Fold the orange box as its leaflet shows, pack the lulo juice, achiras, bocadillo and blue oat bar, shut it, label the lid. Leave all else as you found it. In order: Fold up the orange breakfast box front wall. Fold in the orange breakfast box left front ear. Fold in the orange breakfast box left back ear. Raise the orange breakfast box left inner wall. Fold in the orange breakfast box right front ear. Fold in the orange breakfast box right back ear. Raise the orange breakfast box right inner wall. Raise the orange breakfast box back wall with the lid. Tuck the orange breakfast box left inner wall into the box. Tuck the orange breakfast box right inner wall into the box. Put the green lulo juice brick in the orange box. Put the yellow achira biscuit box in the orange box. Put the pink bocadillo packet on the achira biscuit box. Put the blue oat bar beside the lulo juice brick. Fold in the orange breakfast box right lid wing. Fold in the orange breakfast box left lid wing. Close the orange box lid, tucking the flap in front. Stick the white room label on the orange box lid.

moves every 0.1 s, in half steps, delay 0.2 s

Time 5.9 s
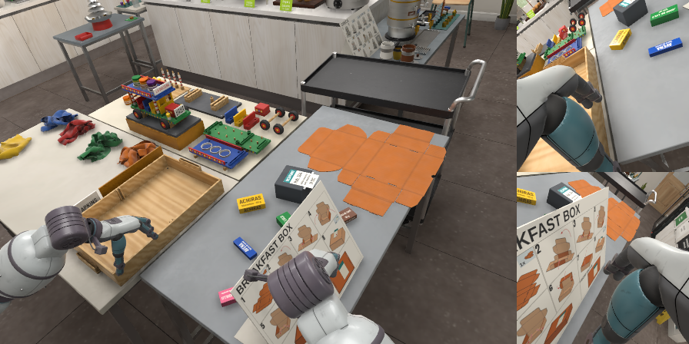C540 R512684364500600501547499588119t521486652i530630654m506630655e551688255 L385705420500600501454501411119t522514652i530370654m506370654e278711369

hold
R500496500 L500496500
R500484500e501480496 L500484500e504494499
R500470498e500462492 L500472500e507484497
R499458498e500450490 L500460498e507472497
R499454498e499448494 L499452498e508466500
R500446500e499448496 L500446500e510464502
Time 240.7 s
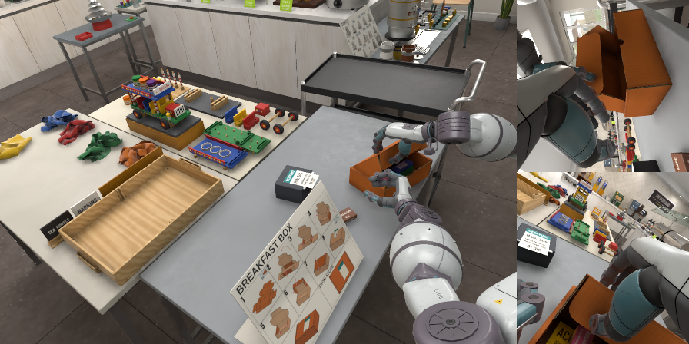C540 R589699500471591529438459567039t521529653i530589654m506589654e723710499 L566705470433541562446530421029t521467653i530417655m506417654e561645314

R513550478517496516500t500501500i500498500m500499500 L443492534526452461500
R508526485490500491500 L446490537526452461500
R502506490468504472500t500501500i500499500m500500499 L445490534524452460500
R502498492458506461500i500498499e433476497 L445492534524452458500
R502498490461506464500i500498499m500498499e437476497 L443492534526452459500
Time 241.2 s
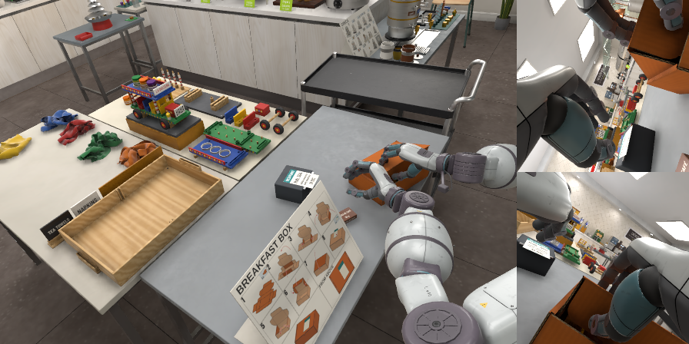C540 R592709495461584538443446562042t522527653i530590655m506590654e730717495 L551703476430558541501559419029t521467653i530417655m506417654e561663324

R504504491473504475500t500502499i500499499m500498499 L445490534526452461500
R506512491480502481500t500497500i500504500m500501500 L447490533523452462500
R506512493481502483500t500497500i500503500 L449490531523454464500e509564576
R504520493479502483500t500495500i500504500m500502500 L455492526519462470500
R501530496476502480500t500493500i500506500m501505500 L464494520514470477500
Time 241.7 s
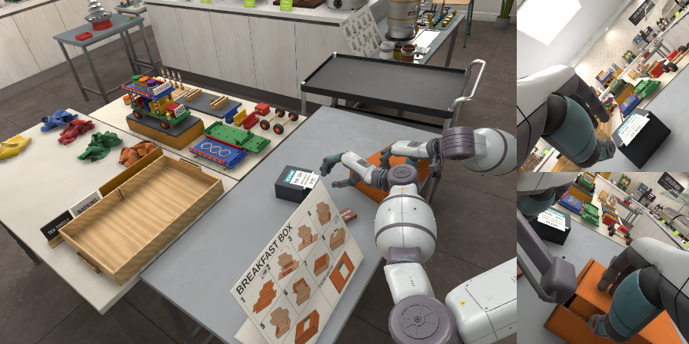C540 R594711492485598513436480575045t521527653i530591654m505593654e719714493 L536701484441576528555563446029t521467653i530417655m506417654e563682341

R501524496479502483500t500491500i500508500m501509500 L478496513510480486500
Rt500498500i500500501m501504500 L492498508
R500488498t500498500i500501500m501505501e497478522 L500500502500498498500
R500464500t500502500m500504501e496448551
R503446515502490500500t500501500i500498500m499497501e505424575 L500500502
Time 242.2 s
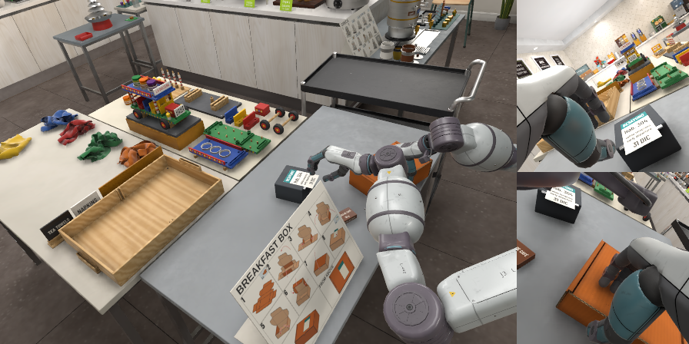C540 R595715490497600498436499577059t521519653i530598655m506600654e714712493 L530700488449582525574557464029t521467653i530417655m506417654e564688350

R511446531502476499500e524422582
R519458550502462499500t500503500i500495500m500495500e549442571
R526472564504452501500t500503500m500494500e568460559
R530482573506446501500t500504500i500495500m500494500 L500500500
R530484575506444501500t500504500m500494500
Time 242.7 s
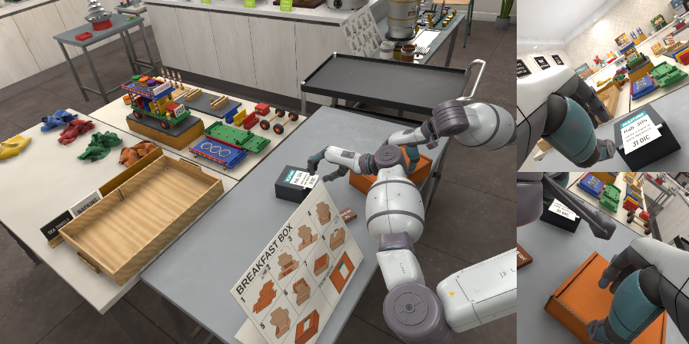C540 R598703497499600501422498562054t522521653i530594654m506597655e723695512 L530700488449582525574557464029t521467653i530417655m506417654e564688350

R528486574506442501500i500496500m500494500
R530486575506442501500t500503500i500496500
R530484575508444502500t500504500i500495500m500495500
R530486575508444502500t500504500m500496500
R528486574506444501500t500504500i500496500m500495500
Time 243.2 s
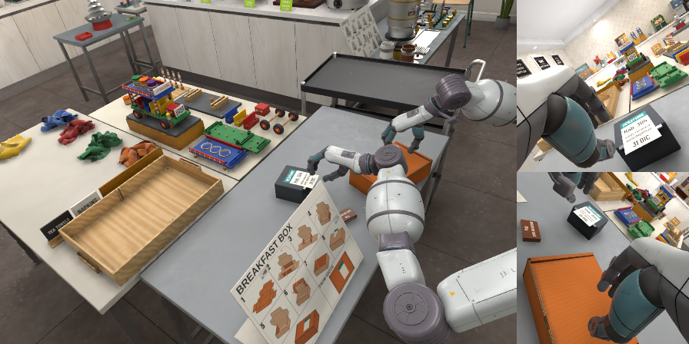C540 R606699517497600507401496514041t522526653i530587654m506588655e740686522 L530700488449582525574557464029t521467653i530417655m506417654e564688350

R528486572506446499500t500504500i500497500
R526490564506452499500t500504500i500496500m500497500
R519490552504462501500t500504500
R511494531502476500500m500498499
R505498514t500508498i500495499m500496499
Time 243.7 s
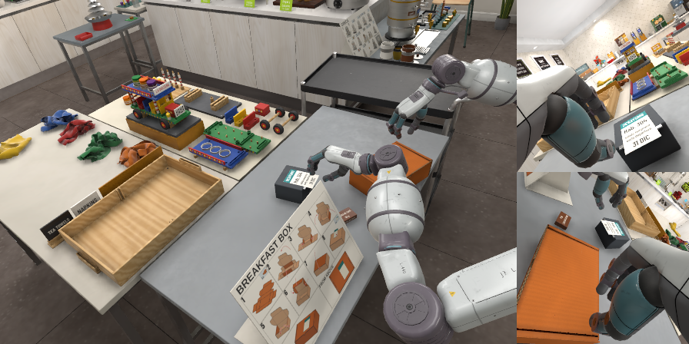C540 R613696535492599511406497466029t522532653i530581655m506582655e745679526 L530700488449582525574557464029t521467653i530417655m506417654e564688350

R501500502500498498500t499500500i499500500m500499500
R500500500t499500500i500501500m500501500
hold
Rm500501500
hold
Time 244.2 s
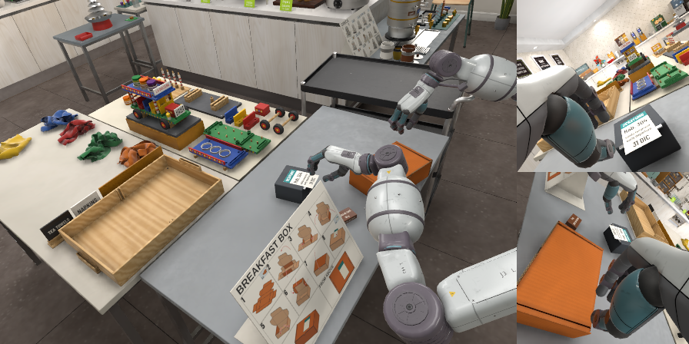C540 R614696538492599511409497459024t521536653i530580654m506580654e745678527 L530700488449582525574557464029t521467653i530417655m506417654e564688350

L500498498
R500500498
hold
hold
L501504502501500502500
L506526510503500507500
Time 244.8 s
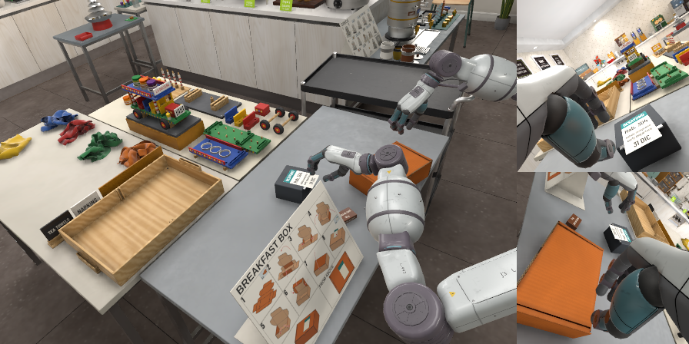C540 R614696538492599511409497459024t521536653i530580654m506581654e745678527 L530700487449582525574557464029t521467653i530417655m506417654e564687350

L512554519505498512500
L511578531508498518500t500499500i500501500m500501500e528552521
L505586538509498521500i500502500e533556526
L487562536508500518500t500496500i500503500e525540526
L470530532505500512500t500499500i500501500m500501500
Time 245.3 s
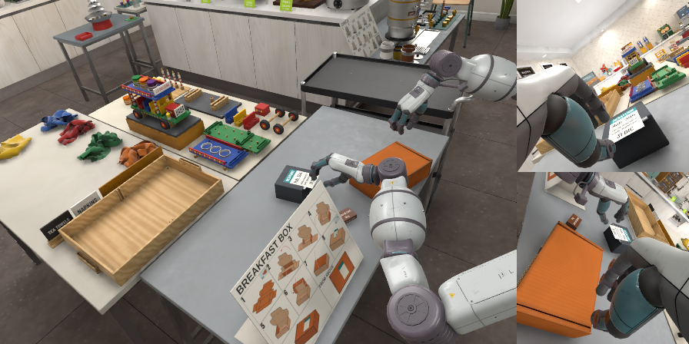C540 R614696538492599511409498459024t521536653i530580654m506581654e745678527 L532714494439574529567567468028t521466653i530418655m506418654e570698354

L459510527504500507500t500498500i500502500
L462508524503500505500i500502500m500501500
L476504513i500501500
Lt500495499i500504499m500502500
L502498499t500498500i500503500m500503500
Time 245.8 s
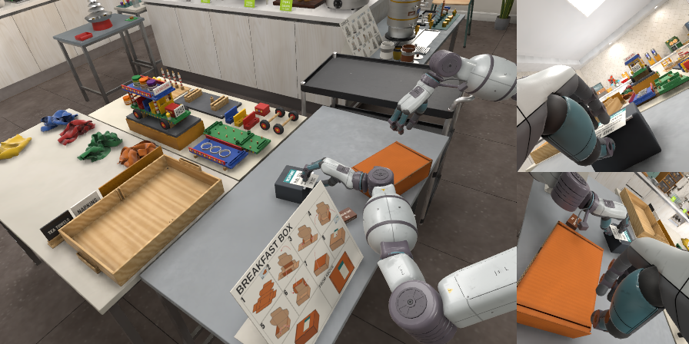C540 R614696538492599511409498459024t521536653i530580654m506581654e745678527 L523719501434569531562573471023t521463653i530421655m506419654e572701360

Lt500497500i500504500m500505500
L502498499t500498500i500503500m500505500
L502498499t500497500i500505500m500505500
Lt500497500m500505500
L502498499t500497500i500504500m500505500
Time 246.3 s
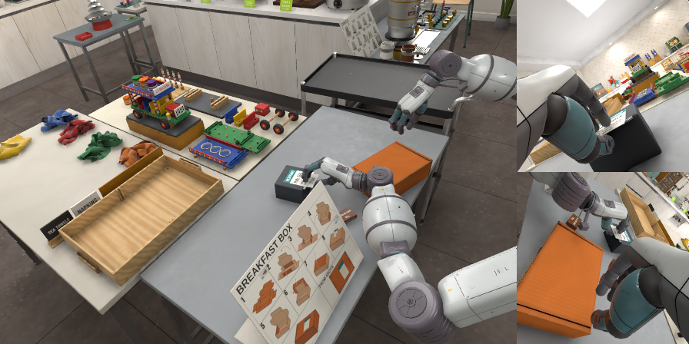C540 R614696538492599511409497459024t521536653i530580654m506581654e745678527 L523718501434569531562573471012t522459653i530427654m506426654e572701359

Lt500497500i500505500m500505500
L502498499t500497500i500505500m500505500
L502498500t500496501i500501500m500501500
Lt500496498i500504498m500502498
Lt501490496i500508496m501504497
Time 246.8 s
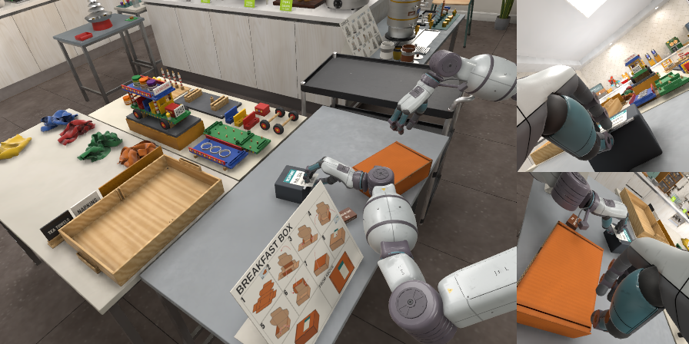C540 R614696538492599511409497459024t521536653i530580654m506581654e745678527 L524718500434568531562573471004t522456653i530431655m505431655e572701359

Lt501486494i499512495m501507497
Lt501488496
Li499512496
hold
Lm500506497
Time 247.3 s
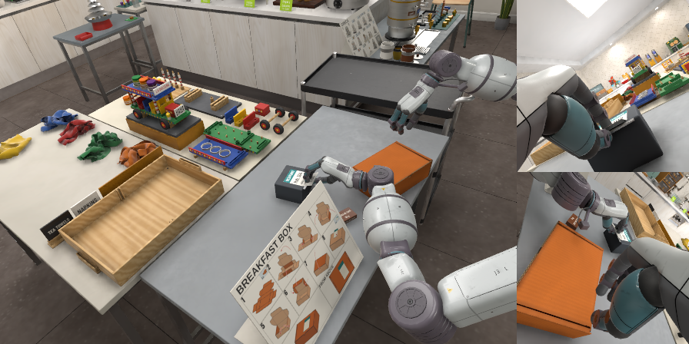C540 R614696538492599511409497459024t521536653i530580654m506581654e745678527 L524717501434568531562573471000t522451651i529433654m506432654e572701359

L502502499
L502490499
L502476499e490488498
L504460499i500512496m500506498e486482499
L505448497e488480499
L504438499e488480499
L505434497e485480501
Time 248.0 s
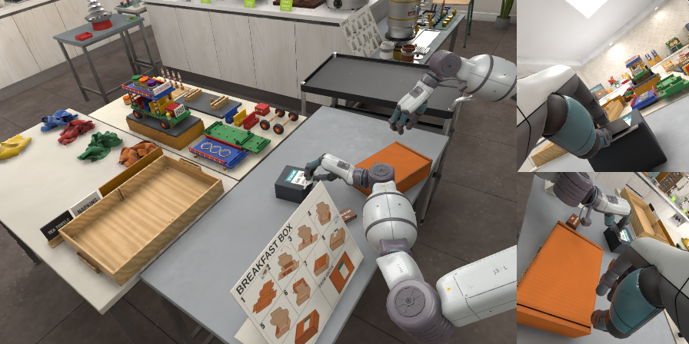C540 R614696538492599511409497459024t521536653i530580654m506581654e745678527 L524711500434568531562573471000t522450651i529435654m506434653e570698359

L507440497e487482501
L507446497e489482502
L504466499
hold
hold
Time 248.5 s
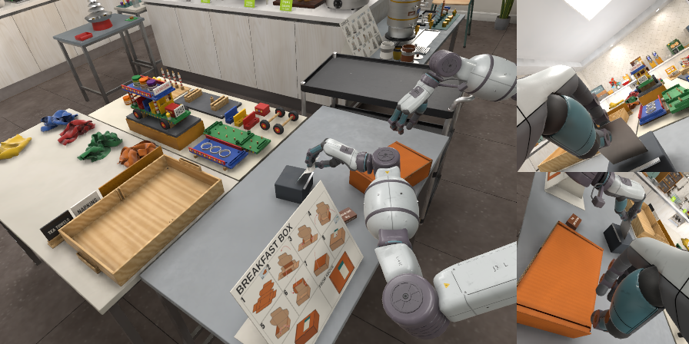C540 R614695538492599511409497459024t521536653i530580654m506581654e745678527 L526695499434568531562573471000t522451652i529436654m505435654e567693360

hold
L525492506503504503500
L557484511507510504500
R502500500 L586480518512514503500e510516502
L604476522514514503500e512522509
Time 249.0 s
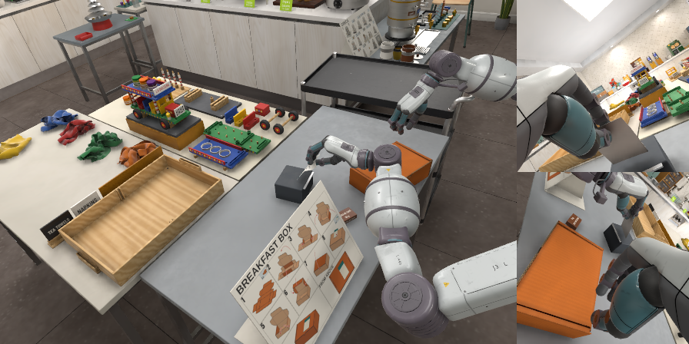C540 R614696538492599511409497459024t521536653i530580654m506581654e745678527 L530694501434567534561574471000t522451652i529436654m505435654e568695360

L617476528515516506500e517528516
L625480529517518506500e522534520
L627490530517520506500e528540521
L627502530517520506500e534546522
L627512530517520506500e540548524
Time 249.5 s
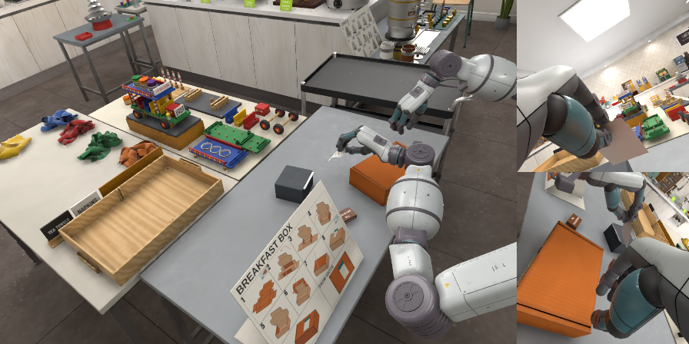C540 R614696538492599511409497459024t521536653i530580654m506581654e745678527 L560688507438559552553580473000t522451652i529436654m505435654e573703364

L625520529517518506500e544550525
L623528527518518504500e546550523
L618538524516518504500e547548517
L594552504509514504500e540538495
L564564480505508503500e531530474
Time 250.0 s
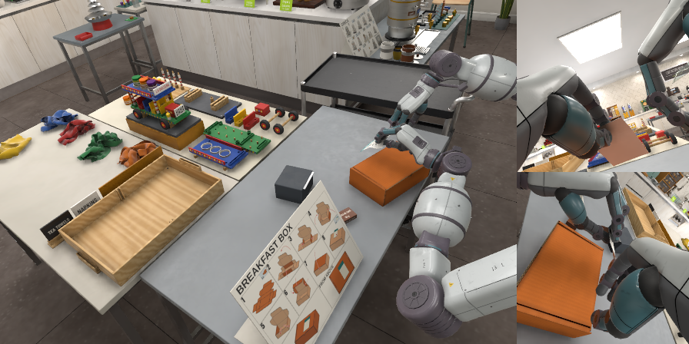C540 R614696538492599511409498459024t521536653i530580654m506581654e745678527 L595692515446546570544587477000t522451652i529436654m505435654e585716370

L540564470e520520466
L523556471e516514467
L517548473e513510470
L516542477e510508476
L509524488
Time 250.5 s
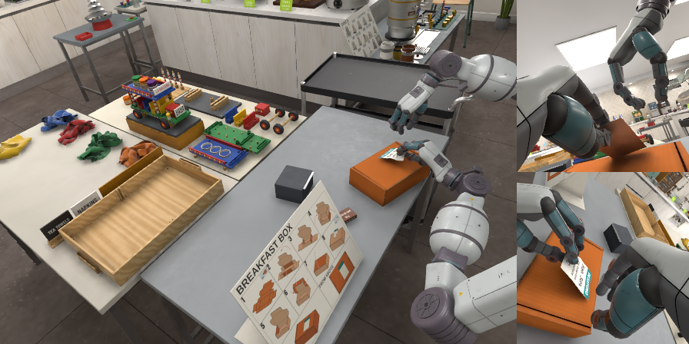C540 R614695538492599511409497459024t521536653i530580654m506581654e745678527 L608707510449542575542588479000t522451652i529436654m505435654e591722363

L503508497
hold
hold
R479514485500496500500 L490500500500504500500
R456528467499492498500 L482500500500508500500
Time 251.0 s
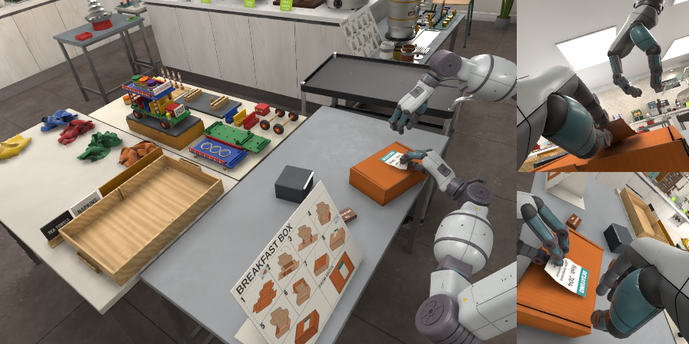C540 R614696538492599511409497459024t521536653i530580654m506581654e745678527 L610711508449542575542588479000t522451652i529436654m505435654e592722361

R433546451499488496500 L476502498500510498500
R426554448499486496500e429510479 L478500497500510498500
R444560458499488498500e449514480 L486500497500508500500
R470556479
R488554491 Lt500489496i500509496
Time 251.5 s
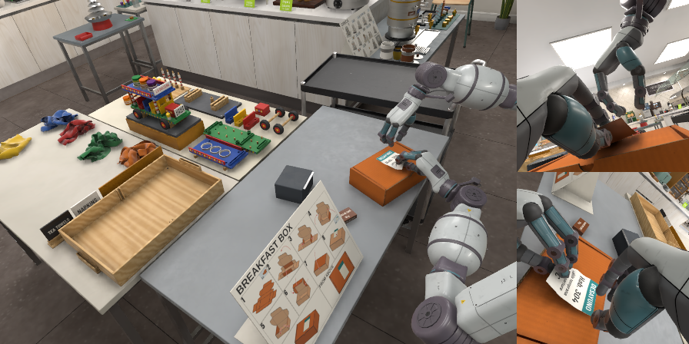C540 R600706528494599509413500450024t521536653i530580654m506581654e730681522 L606712508454543578540588476000t522451652i529436654m505435654e586717356

R495548495
R497530497500500500500
L498500500t500491497i499507497
Rt501500500i500502500 L498498501t500497499i500502499m500501499
Rt501504500i501500500m500499500 L496494501t500501500i500499500m500499500
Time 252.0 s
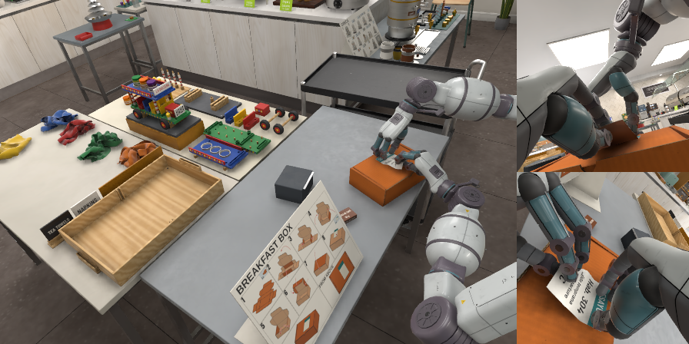C540 R597714526494599509414500449025t520535653i530579654m506581654e728684520 L606711508455542579540588475000t522451652i530436654m505435654e586717356

Rt502508499i500498500m500498500 L495492503
Rt502513498i500494499m500496499 L495492503
L496492499
Rt502511498i500496499m500499499 L499492496t500500499i500498500m500498500
Rt501502500i500501501 L502492490t500503499i500494500m500495500
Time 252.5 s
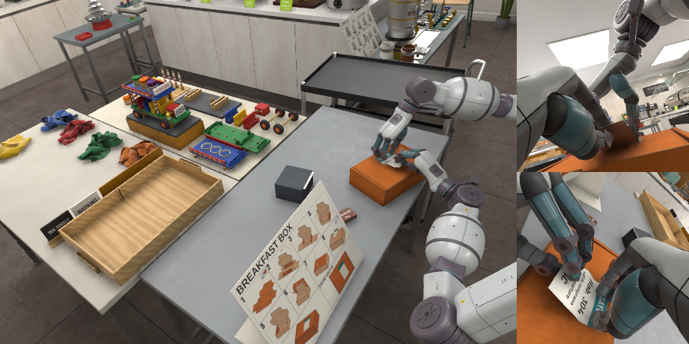C540 R597715526495599509414500450018t520538652i530576653m506578654e728684520 L606710508455542579540588475000t523454652i530435654m505434654e586717357

Rm500501501 L508490483t499500499i500496500m500496500
Rt501498501i500503501 L513490480t499500499i500494501m500494501
Rt500497501i500504501m500501501 L516490477t499498499i500495501e496496489
Rt499496501 L521490470t499502499i500492501m500493501e495494485
Rt497494501i500504501m500501500 L528488461t500498499i500497500m500498500e499496477
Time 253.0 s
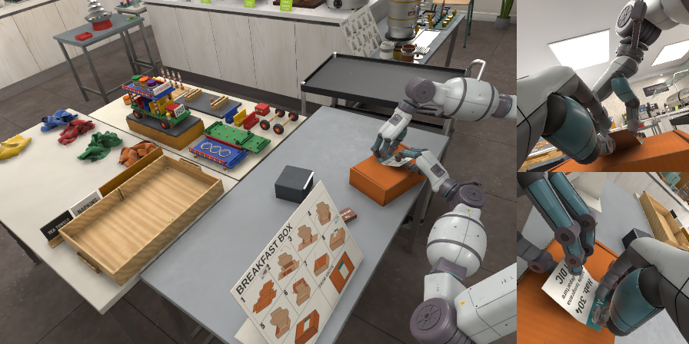C540 R597715525495599509414500449013t524543652i530574653m506578654e728684520 L607709505455542579540588475015t521463653i530429654m505427654e585716355

L536486451t500499498i500495500m500496500e503498468
L540482444t500499498i500496500m500496500e504498466
Ri500505502m500501500 L528488459i500496500e504498476
Rt497494502m500502500 L507498489
L497504503
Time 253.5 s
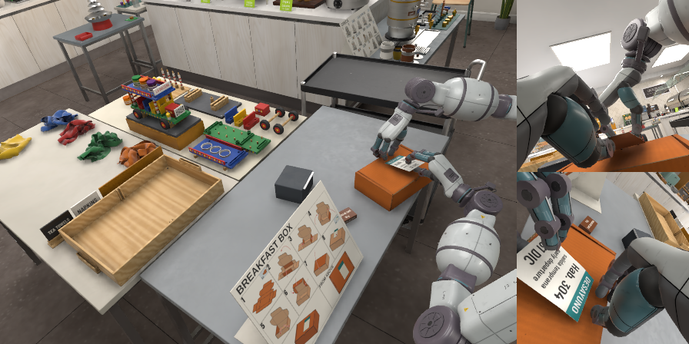C540 R597715525494599508414499449015t524542651i530576653m506579654e728684520 L615705494455542579540588476025t521466652i530421655m505420655e586716348

hold
Lt501501500
Lt501501501
L497504505
L497506505t500500501
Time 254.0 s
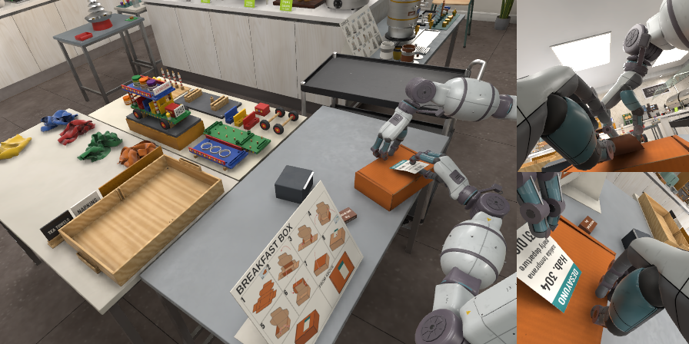C540 R597714525494599508414499449016t525542652i530575653m506581654e728684520 L615705493455542579540588476028t521468652i530419655m505419655e586716348

hold
Lt500499500
hold
hold
R501502506 Li500503500m500504500
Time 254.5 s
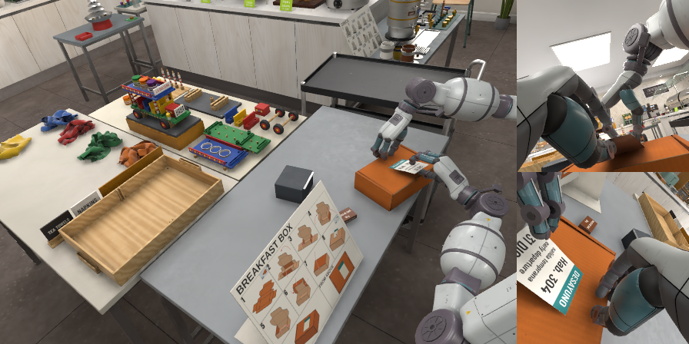C540 R597714525494599508414499449016t525542652i530575653m506581654e728684520 L615706494455542579540588476028t522468653i530419655m505419655e586716348

R504476507 Li500505500m500506500
R522446513501502502500 L497500503i500505500m500506500
R545428517501506502500t499498500 Li500505500m500506500
R568436524501508502500e564480525 Li500505500m500506500
R575450530501510504500e576484524 Li500505500m500506499
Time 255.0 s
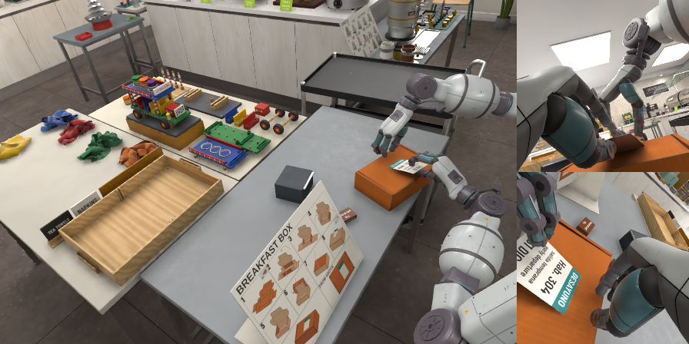C540 R600707527494599509413499451024t522536653i530580655m506581654e733681523 L614706494455542579540588475022t522468653i530424655m505425655e586716348

R567464528501508502500 Li500505500m500506499
R551476520502506500500 Li500505500m500505500
R526486510500504500500 Li500506500
L498498500t500496500i500501499m501499500
L494474509t500491499i500503498m501500499
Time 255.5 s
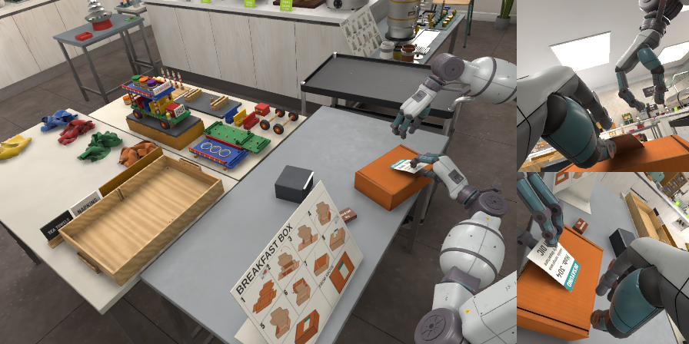C540 R617696533492599512410498457025t521535653i530580655m506581654e748679527 L615706494455542579540588475013t522467653i530432655m505434655e586716348

L487452522500498500500t501485497i500506497m501502498
L476458548500492500500t501485496i499508497m500504498e497506555
L469478569500488500500m500503498e507516576
L475510562500488500500i500505498m500504499
L489538538500490500500t501492498i500507498m500504499
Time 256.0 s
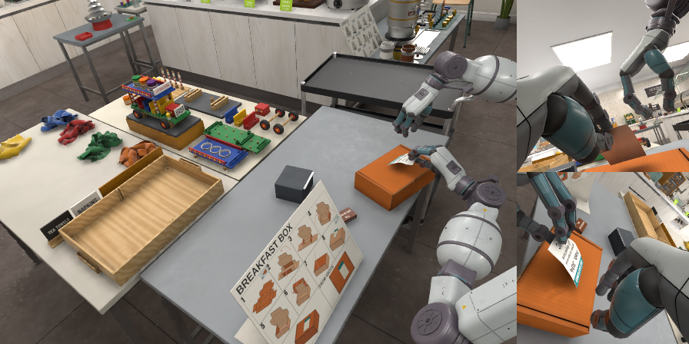C540 R617695533492599511410498457025t521535653i530580655m506581654e748678527 L611698501452542577541588477000t522455651i529439652m506436653e586717359

L504548507t501491498m500504499
R500498498 L514548485t501490497i500508497m500505498e514512485
L516546477t501489497i500508497m500505499e509506478
L513540480t501488497e510506482
L509526490i499508497
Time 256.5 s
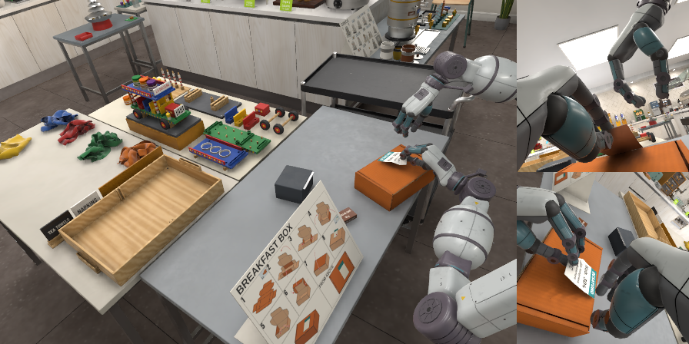C540 R617695533492599511410498457025t521535653i530580655m506581654e748678527 L610708506448542574542588479000t522455651i530440653m506438653e591722360

Lt500487496i499509497m501506498
hold
hold
R481512485500496500500 L497502493500502500500
R460524470499492498500 L497502485500506500500
